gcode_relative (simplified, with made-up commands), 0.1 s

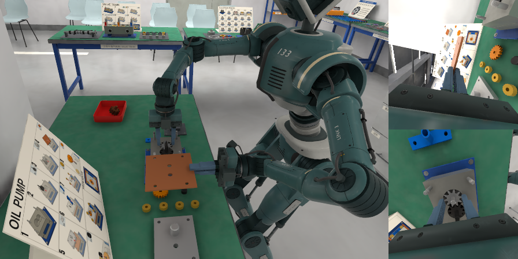R 489 30 95, 0 1 -100, -100 1 0, 40. L 421 251 145, 100 -1 -1, -1 1 -100, 4. Base. Camera 526 830 638, -15 -84 -52, -99 14 4

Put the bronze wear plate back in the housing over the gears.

T1 G91 G1 X0.1 Y0.1 Z17.1
T2 G91 G1 X0.0 Y0.0 Z0.0 A0.0 B0.0 C0.0 S0.0
